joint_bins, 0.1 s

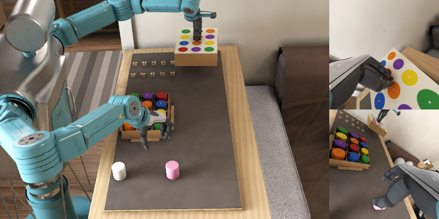R joints 136 54 -121 121 92 -44 22, 487 -166 129, 0 -1 -100, 71 70 0, 55, tips 15 12 124, 24 82 125, 6 82 125. L joints 112 38 -95 59 60 -104 100, 633 437 153, 0 0 -100, -7 -100 0, 6, tips 15 -34 124, 24 -54 125, 6 -55 125. Torso joints 227. Base. Camera 600 -1106 997, -6 78 -62, 100 3 -6

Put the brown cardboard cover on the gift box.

128 128 128 128 128 128 128 147 128 128 128 128 128 128 128 128 128 132 136 126 146 131 131 125 0 128 128 128 128 128 128 128 128 128 129 128 128 128
